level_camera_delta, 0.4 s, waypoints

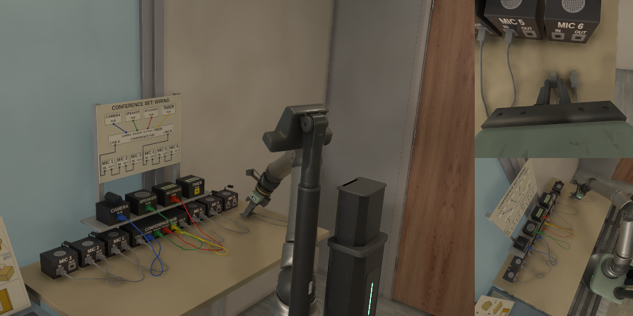R 70 785 1899, -44 86 25, 50 0 86, 14. Base. Camera 806, 1 28 96, 100 -4 0

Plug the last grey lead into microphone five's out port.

R437481487500517500486 B500500500
